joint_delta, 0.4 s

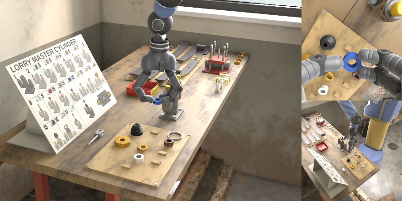R joints 111 17 -121 98 -64 16 -23, 779 -22 114, 1 -1 -100, -98 -22 0, 21, tips 0 -24 158, 15 19 160, -15 20 160. Torso joints 684. Base. Camera 774 1106 629, 2 -91 -41, -100 -3 2

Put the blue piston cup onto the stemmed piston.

R535591519571456509699498t500502499i500499499m500499499 B500500500
